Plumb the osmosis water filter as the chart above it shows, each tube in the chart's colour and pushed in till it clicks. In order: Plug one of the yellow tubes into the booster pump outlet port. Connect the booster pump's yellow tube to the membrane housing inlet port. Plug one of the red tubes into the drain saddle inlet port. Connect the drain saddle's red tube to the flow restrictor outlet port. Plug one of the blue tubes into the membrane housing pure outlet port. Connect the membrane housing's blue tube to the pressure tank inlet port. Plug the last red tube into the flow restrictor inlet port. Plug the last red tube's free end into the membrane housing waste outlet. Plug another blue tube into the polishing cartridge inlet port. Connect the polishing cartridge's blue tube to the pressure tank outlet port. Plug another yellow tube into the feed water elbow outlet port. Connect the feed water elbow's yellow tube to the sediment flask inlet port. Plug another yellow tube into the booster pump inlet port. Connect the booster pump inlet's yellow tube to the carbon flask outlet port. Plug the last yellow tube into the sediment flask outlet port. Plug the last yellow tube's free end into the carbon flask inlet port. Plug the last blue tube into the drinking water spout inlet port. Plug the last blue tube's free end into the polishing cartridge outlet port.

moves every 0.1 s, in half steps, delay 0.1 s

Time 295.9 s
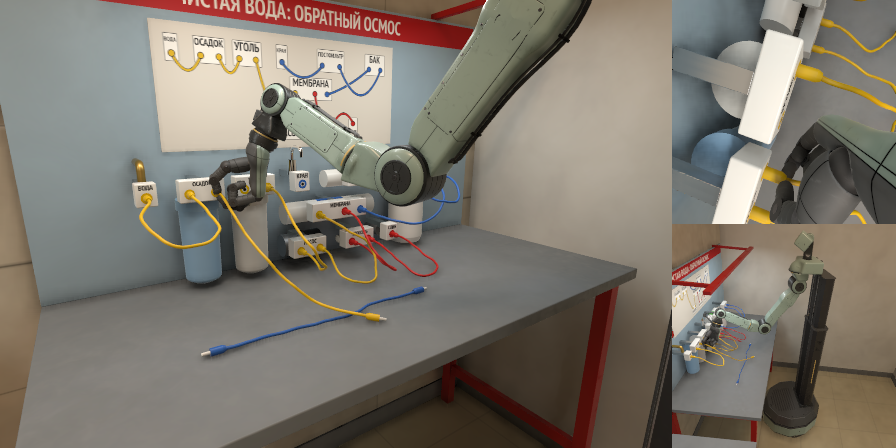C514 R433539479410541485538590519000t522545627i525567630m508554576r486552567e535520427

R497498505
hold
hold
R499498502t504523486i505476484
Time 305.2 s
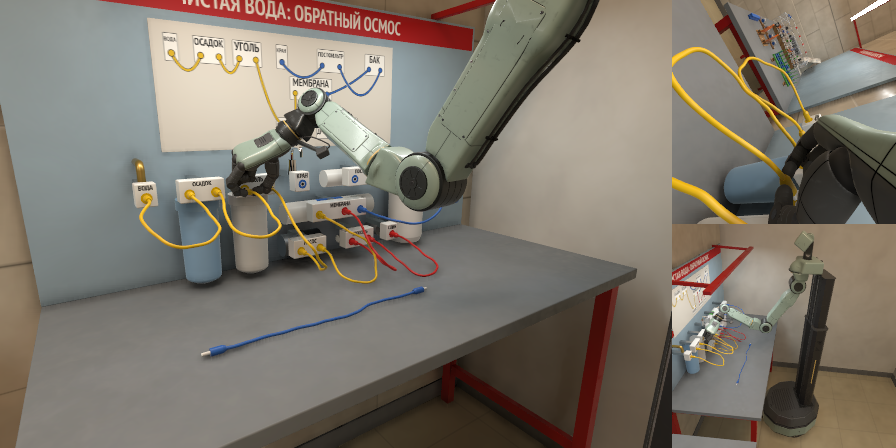C514 R450539489468587536416491446002t522541628i524568630m508554576r486551567e544523430

hold
R503496504
R503494506
R500496509
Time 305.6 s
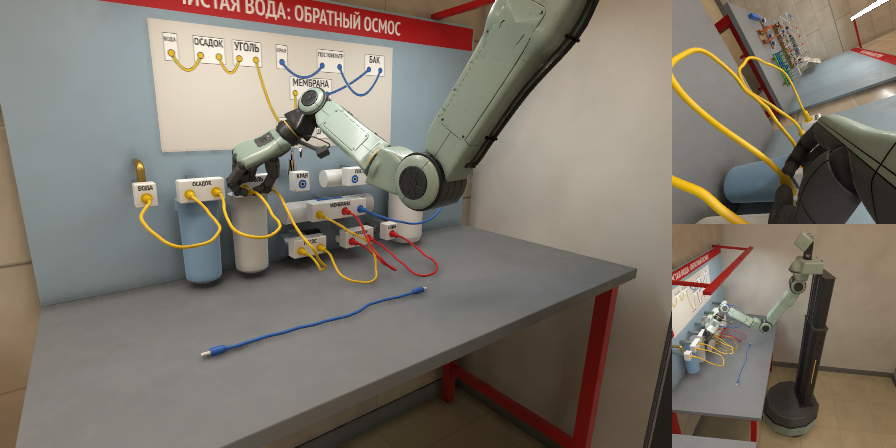C514 R450539490468587536416491446002t522541628i524568630m508554576r486551567e544523430

R496500507
R495500509
R496500507
R497500505
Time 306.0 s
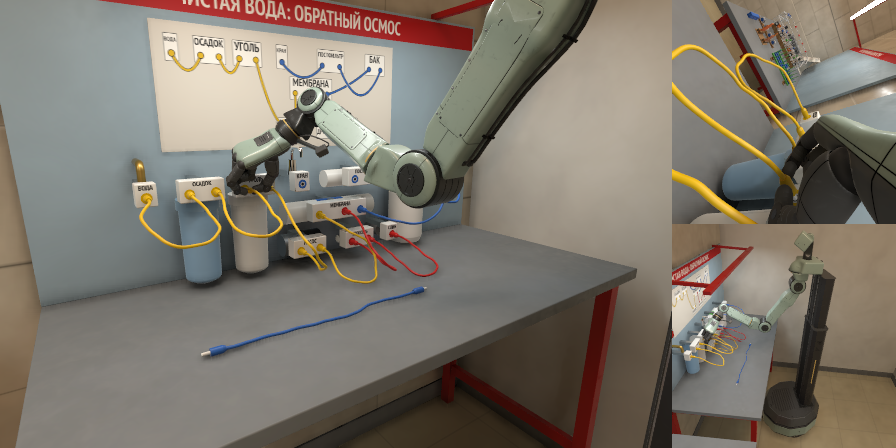C514 R449539492468587536416491446002t522541628i524568630m508554576r486551567e543522431

hold
hold
Rt503514494i503486491r500500501
R497502501t505522488i505479485
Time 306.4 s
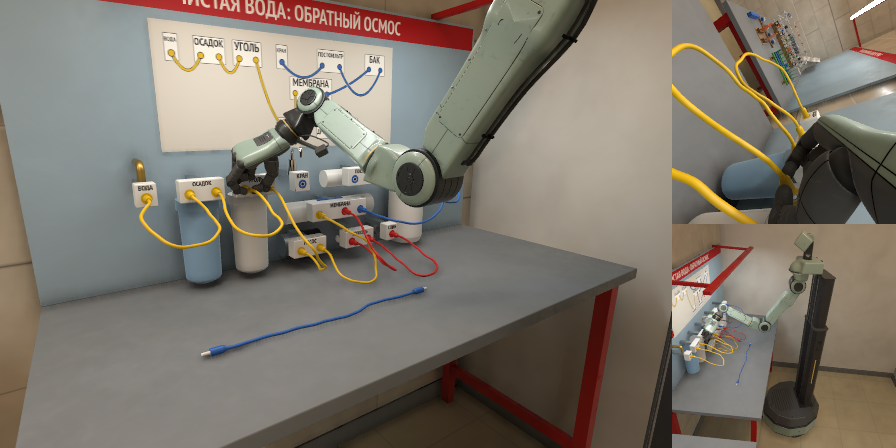C514 R449539492468587536416491446002t522541628i524568630m508554576r486551567e543522432

Rt505524487i506477484
R497502501t504525487i505476484
R498500504
R497500505r500500499
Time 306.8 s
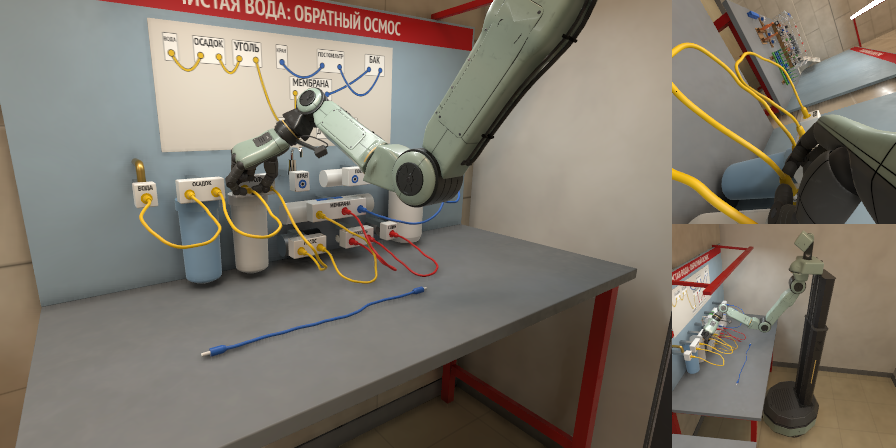C514 R449539492468587536416491446001t522541627i525568630m508554576r486552568e543522432

R496500507
R495500509
R494500511
R492498514
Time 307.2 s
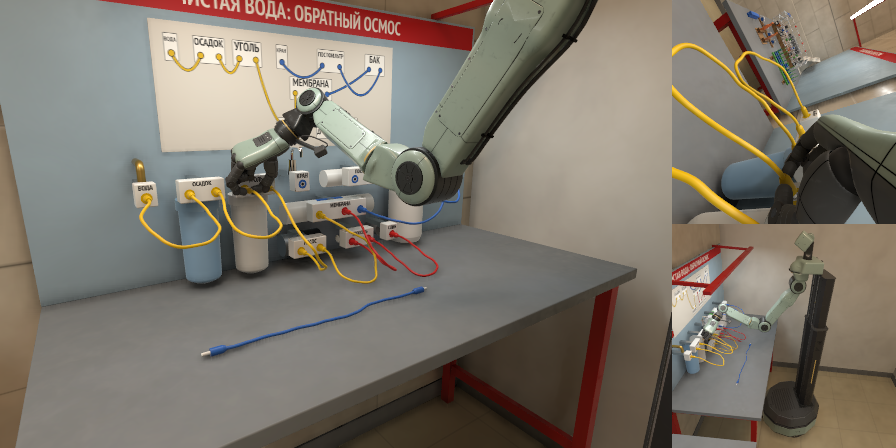C514 R449539492468587536416491446001t522541627i525568630m508554576r486551567e543521432

R491498516
R490500515
hold
R493500512
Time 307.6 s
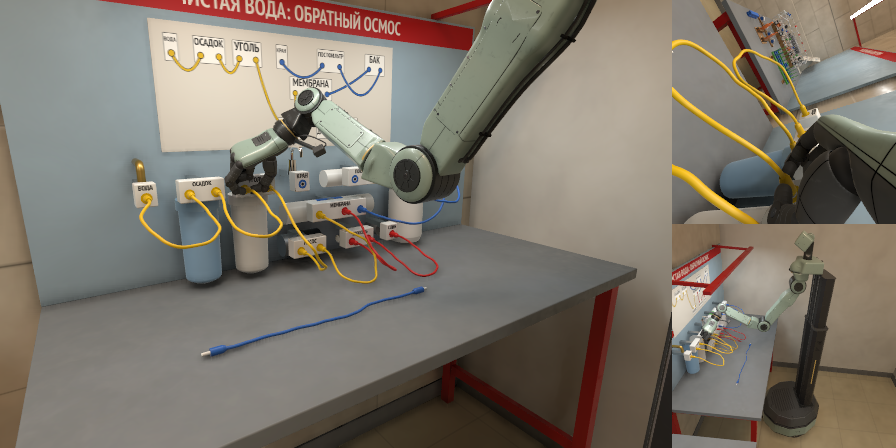C514 R448539494468588536416491446001t523541627i525568630m508554576r486551567e542520433

hold
hold
R497500505t501513495i502487493
R501500498t499500500i500499500
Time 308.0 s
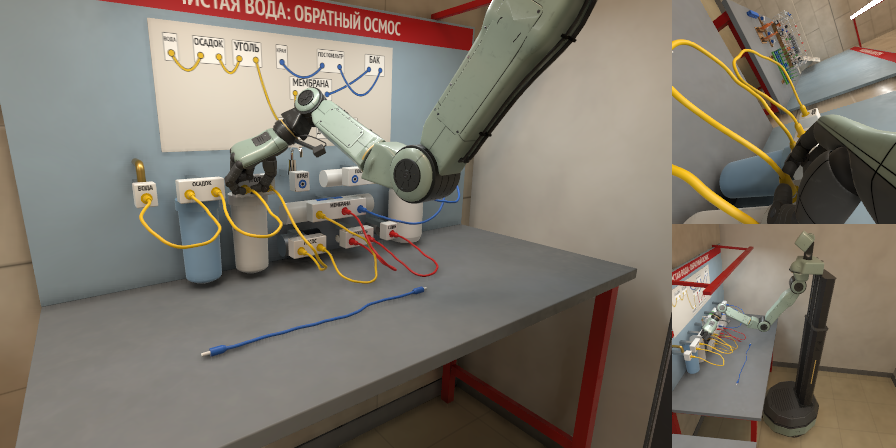C514 R448539493468587536416491446001t523541627i525568630m508554576r486551567e542521433

R501500498t500499500i501500500
hold
R502500496t501500499i500500499
R505500491498500499500t501500499i500501499
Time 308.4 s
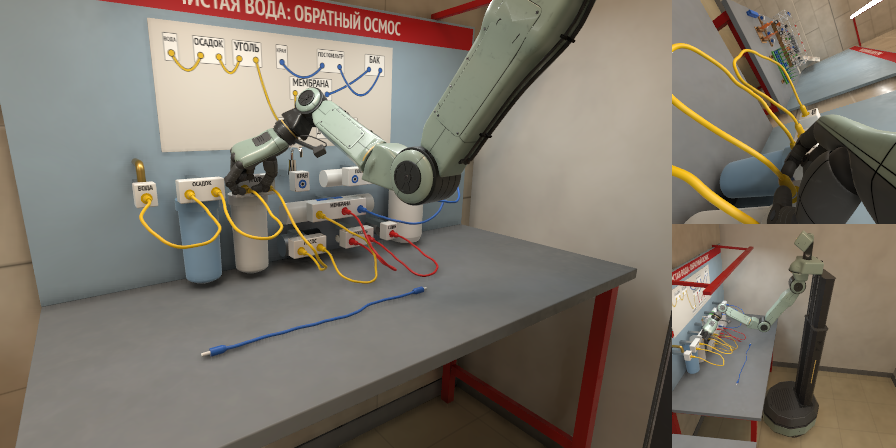C514 R448539493468587536416491447004t522539628i525569631m508554576r486551567e542521433

R507502488t501497500i499503499
R507502488498500499500t501497499
R505502491t500497500
Rt500500501i500503500m500499506r500498505
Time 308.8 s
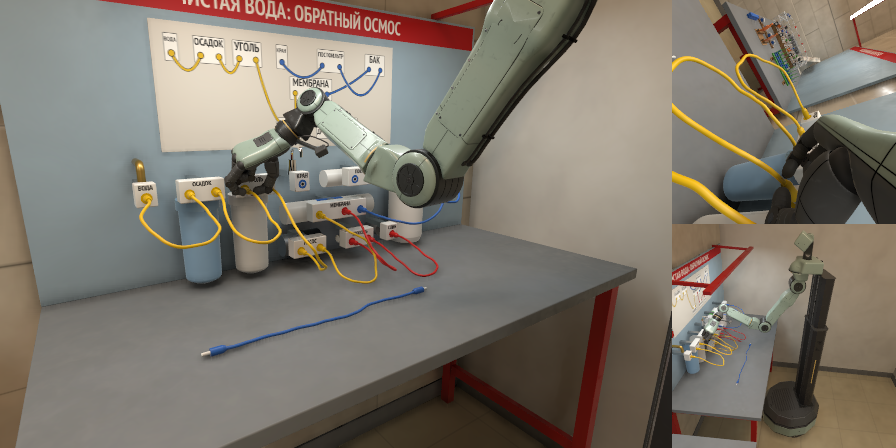C514 R449539491468588535416491447008t523536627i524572630m508554576r486551567e543522431

Rt499501502m500500507r500499506
Rt499502502i500502501m500500507r500500508
Rm500500507r500499507
Rt500501500m500499506
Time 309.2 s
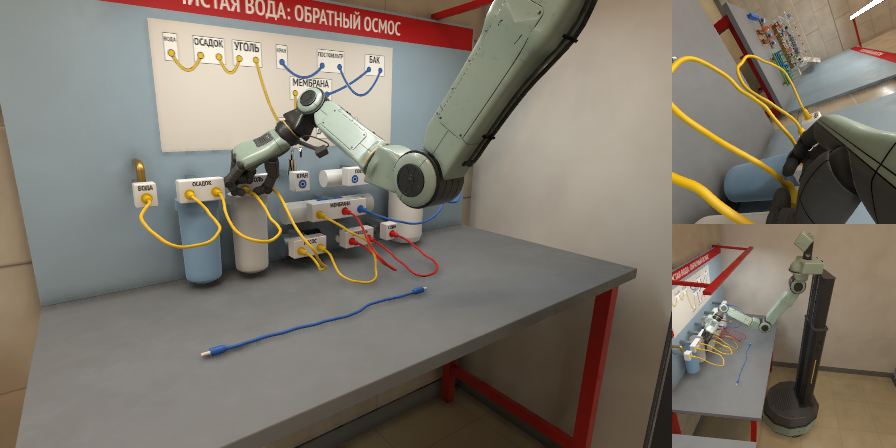C514 R449539491468588535416491447008t522537629i524575630m508554584r486550574e543522431

Rr500498504
R501500498m500499502
R501502498t500502500i500497500
R501502498t500504500i500495500m500500501
Rt500504500i500495500
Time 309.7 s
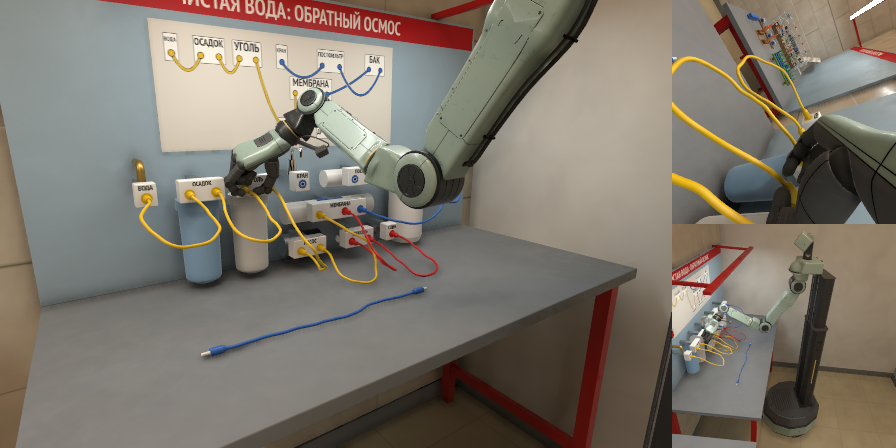C514 R450539491468588535416491447006t522538629i524574631m508552589r486548580e544522431

Rt500504500i501495500
Rt500498500i501495500
Ri501494500
Ri500495499
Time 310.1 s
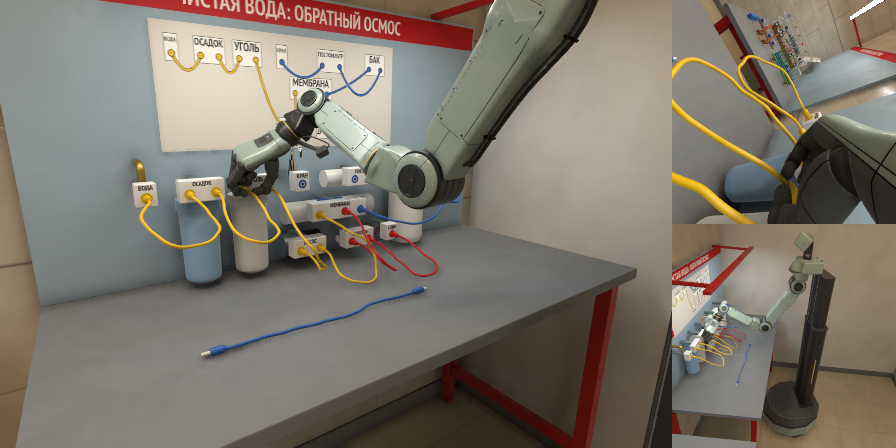C514 R450540490468588535416491447000t522541629i525568631m508553590r486548580e544522431

Rt500503499i500498499
Rt501511495i501492494m500500497r500501497
Rt501516493i502488492m500499496r500500496
Ri502488493
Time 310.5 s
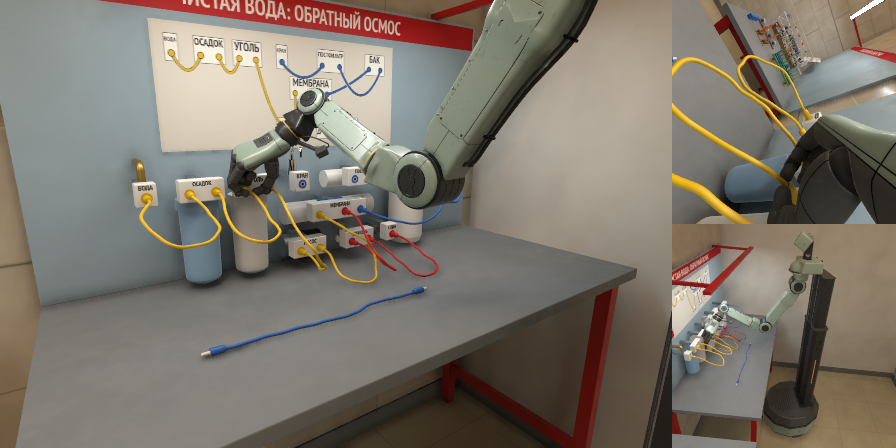C514 R450540490468588535416491447000t522541628i525564630m508553588r486549578e544522431

Rm500500496r500500497
R496498503t501514493m500500496r500500497
R493498510t501517492i495489493m500500496r500500497
R490498515t502520490i496487492m500500496r500501497
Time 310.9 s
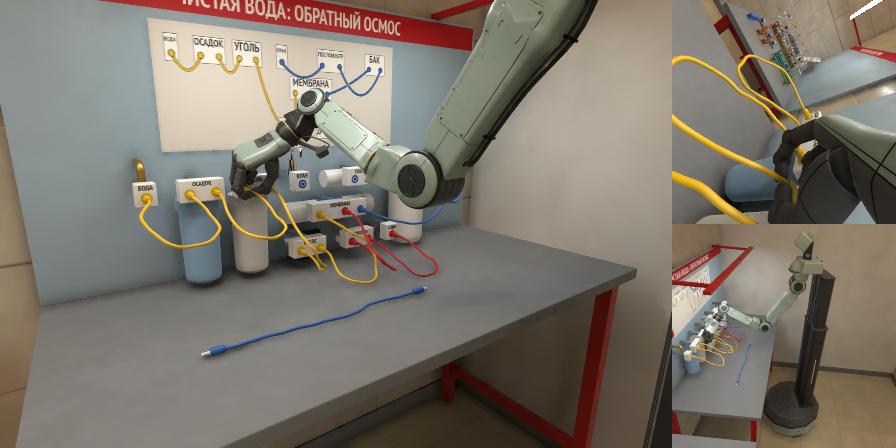C514 R450540491468588535416491447000t523543627i532561629m508552583r486549574e544522431

R487500520t502522488i498483489m500500496r500501497
R484498525t503524486i502479485m500500496r500501497
R485496533t503525485i504478484m500501497r500501497
R485494535
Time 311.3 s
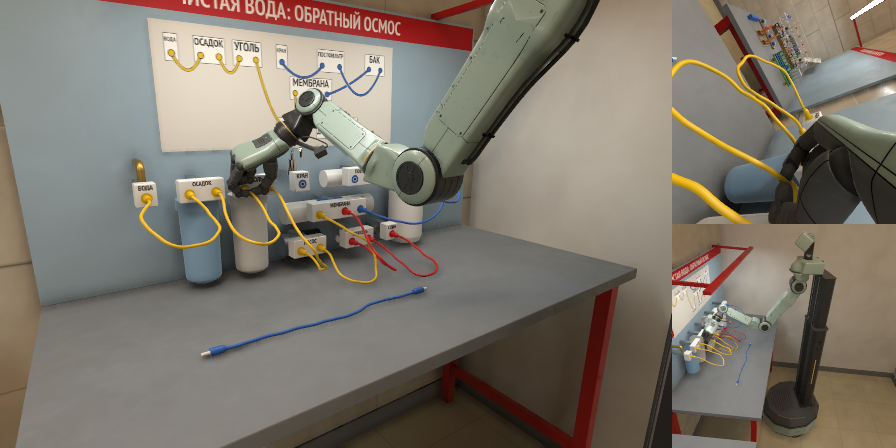C514 R449540491468588535416491446000t523544627i526562629m508552578r486549570e543521432

R483494536t503525486m500502498r500501498
R487496525r500502499
R494496511
R498498504
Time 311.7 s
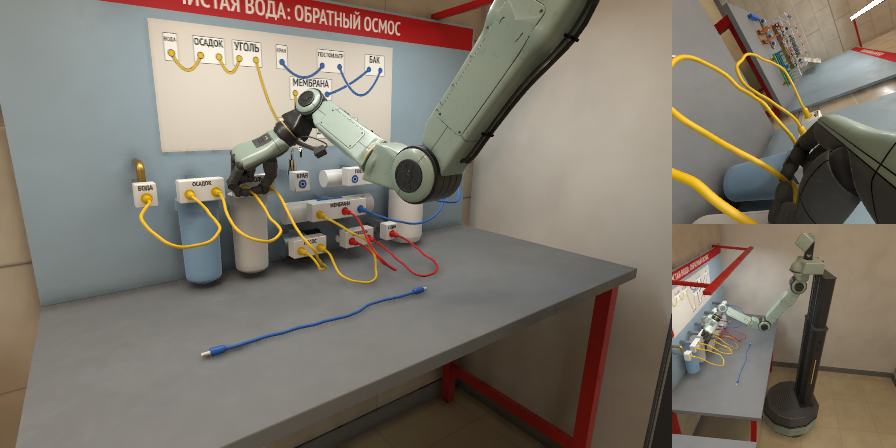C514 R449540492468588535416491446000t523544627i526562628m508554576r486551568e542521433

R498498504
R499498506
hold
R497498505
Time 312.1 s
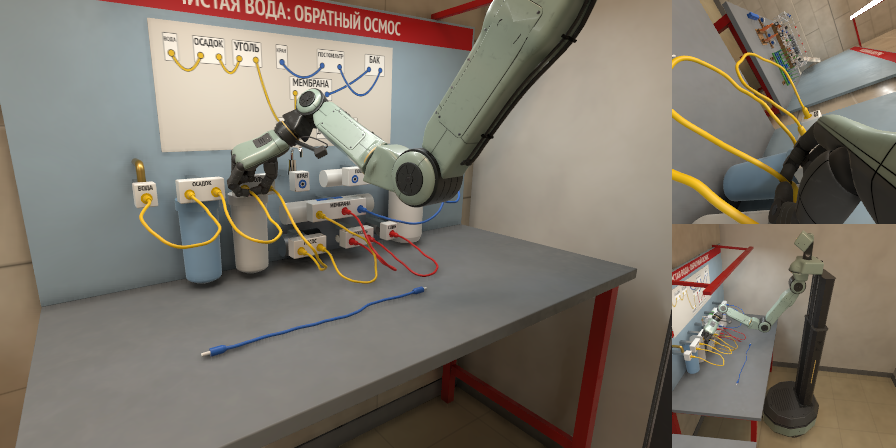C514 R449540492468588535416491446000t523544627i526563629m508554575r486552568e543522432

Rt503524487i504479486m500500501
R500500500t502514493i502490493m500499505r500498504
R501500498t500499499i499506499m500500508r500499506
R501500498t500492501i498514501m500499511r500497510
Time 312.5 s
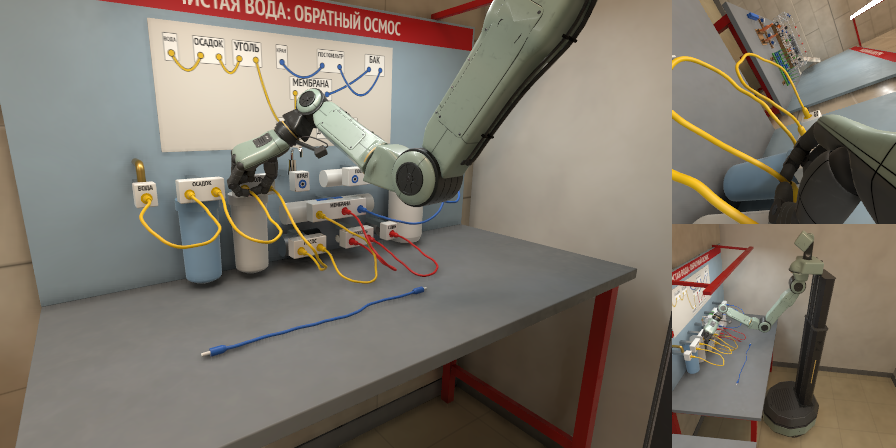C514 R449540492468588535416491447000t522544627i525563629m508554579r486551570e543522432

R505492491t500490502i498515501r500498508
R515474476t500492502i498511502m500499505
R523464458498500499500t500498501i500503501m500500502r500500502
R522474435496502498500m500500502r500500501
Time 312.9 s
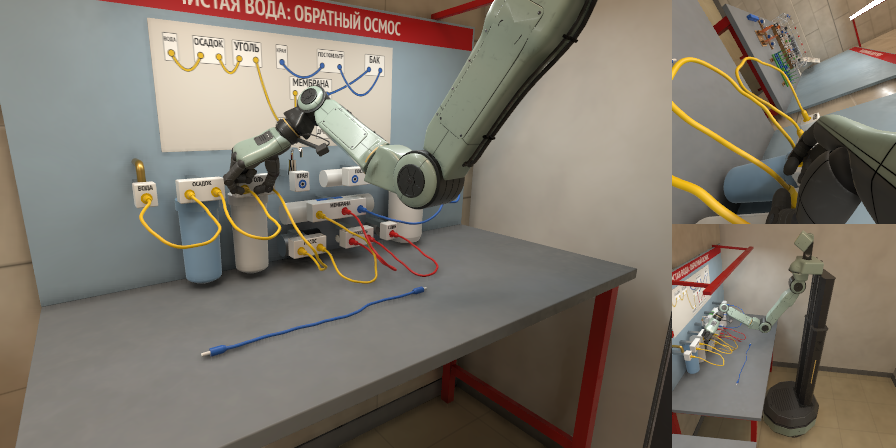C514 R450537489468588535416491447012t522535629i523578630m508553588r486549579e544523430

R513494414494504499500
R505516391488508498500i500499500
R504528379484512496500
R509532375481518497500
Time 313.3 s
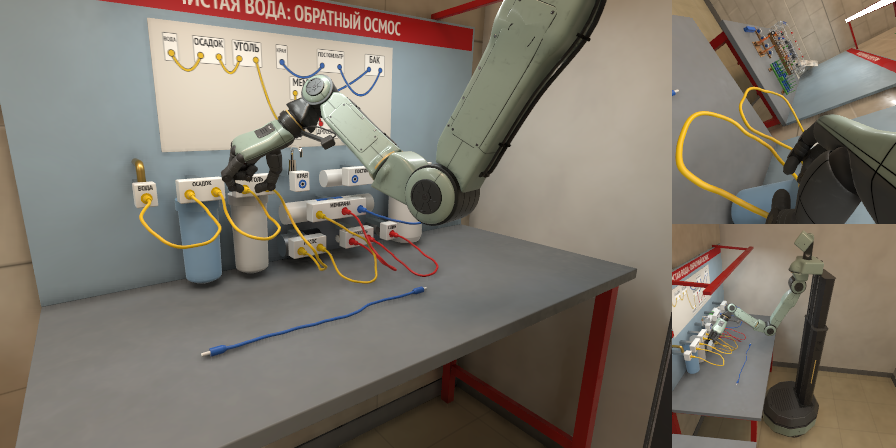C514 R454536467471591531413489452011t522535629i524578631m508553590r486549580e550530416

R514536378477524496500
R519540381471530495500
R523542387466538495500
R522544405462546495500
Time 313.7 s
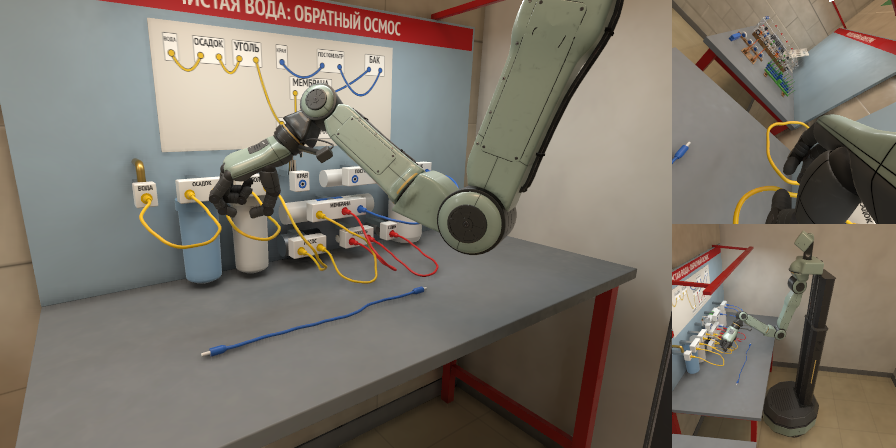C514 R457544443478595520406485470011t522535629i524577631m508553590r486549580e559535404

R520546422461550497500
R514546441462552498500
R508548456464552499500
R502550471466552500500
